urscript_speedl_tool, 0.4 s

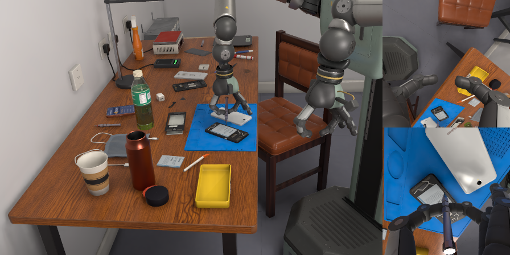R 73 710 1329, 1 100 -3, 96 0 29, 5, tips 0 -13 129, 23 81 144, 0 10 130, -23 81 144. L 266 553 884, -17 98 -8, -91 -18 -37, 26, tips 0 23 129, 23 -102 129, 0 -21 131, -23 -102 129. Base. Camera 770, -4 49 87, 100 8 0

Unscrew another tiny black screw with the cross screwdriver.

speedl(in_tool([0.009, -0.001, 0.000, -0.08, -0.01, -2.24]), a=5) # right
rq_move(255) # right
set_thumb([0.000, 0.000, 0.000]) # right
set_index([0.000, 0.000, 0.000]) # right
set_middle([0.000, 0.000, 0.000]) # right
set_ring([0.000, 0.000, 0.000]) # right
speedl(in_tool([0.000, 0.000, 0.000, 0.00, 0.00, 0.00]), a=5) # left
rq_move(201) # left
set_thumb([0.000, 0.000, 0.000]) # left
set_index([0.000, 0.000, 0.000]) # left
set_middle([0.000, 0.000, 0.000]) # left
set_ring([0.000, 0.000, 0.000]) # left
set_base([0.000, 0.000, 0.000])
